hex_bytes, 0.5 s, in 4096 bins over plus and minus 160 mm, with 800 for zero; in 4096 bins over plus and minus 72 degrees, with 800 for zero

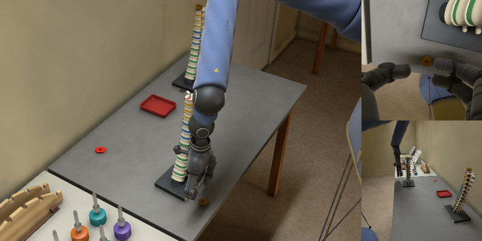R 59 1095 1024, -1 100 0, 43 0 90, 36, tips 0 -30 159, 15 28 160, -15 29 160. Base. Camera 1183, 0 62 78, 100 0 0

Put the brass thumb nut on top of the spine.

76F8839C67FD8046ABC3D800800800800800800800800800800800800
